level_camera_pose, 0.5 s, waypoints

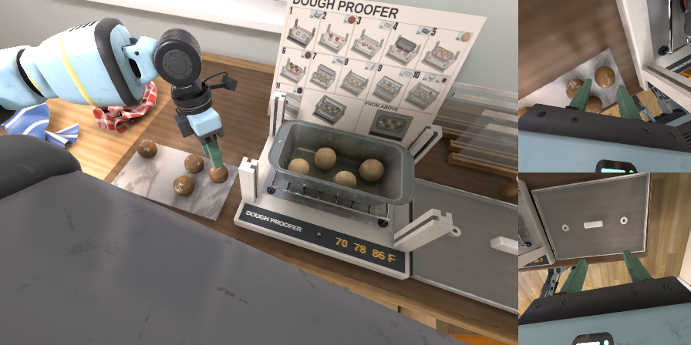R 510 289 65, 2 100 10, 97 0 -23, 66. L -103 416 318, 12 97 -20, 51 -23 -83, 46. Base. Head 24 57. Camera 504, 0 84 55, 100 0 0
R627572266502600510597500477066 L474604329512597480551477417046 B500500500 E500500

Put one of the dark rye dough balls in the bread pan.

L475607329512597480551477417055
